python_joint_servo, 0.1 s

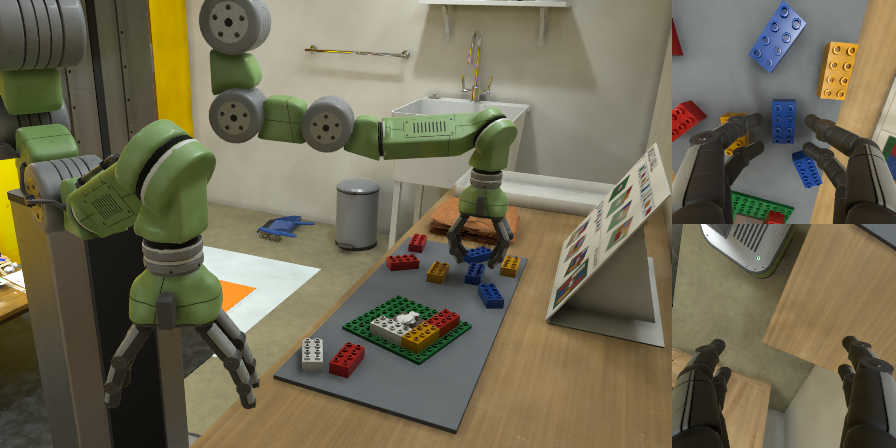R joints 14 -32 84 62 115 154 66, 431 -282 927, 0 0 -100, 82 57 0, 126, tips 18 -74 147, 18 74 147, -18 74 147, -18 -74 147. L joints 29 1 73 22 140 118 -56, 503 429 859, 0 0 -100, 98 22 0, 45, tips 19 30 146, 18 -31 146, -18 -31 146, -18 31 146. Torso joints 712. Base. Camera 880 -659 1333, -52 78 -35, 83 56 2
right.servo_j([0.238, -0.552, 1.473, 1.088, 2.002, 2.690, 1.152])
right.gripper.move(0.126)
right.move_thumb(0.018, -0.074, 0.147)
right.move_index(0.018, 0.074, 0.147)
right.move_middle(-0.018, 0.074, 0.147)
right.move_ring(-0.018, -0.074, 0.147)
left.servo_j([0.501, 0.011, 1.273, 0.386, 2.451, 2.054, -0.970])
left.gripper.move(0.045)
left.move_thumb(0.019, 0.030, 0.146)
left.move_index(0.018, -0.031, 0.146)
left.move_middle(-0.018, -0.031, 0.146)
left.move_ring(-0.018, 0.031, 0.146)
torso.move(0.712)
base.move(0.000, 0.000, 0.000)

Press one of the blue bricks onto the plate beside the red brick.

right.servo_j([0.237, -0.551, 1.473, 1.087, 2.002, 2.690, 1.152])
left.servo_j([0.504, 0.014, 1.236, 0.396, 2.470, 2.018, -0.953])
left.gripper.move(0.036)
left.move_thumb(0.019, 0.026, 0.146)
left.move_index(0.018, -0.026, 0.146)
left.move_middle(-0.018, -0.027, 0.146)
left.move_ring(-0.018, 0.026, 0.146)
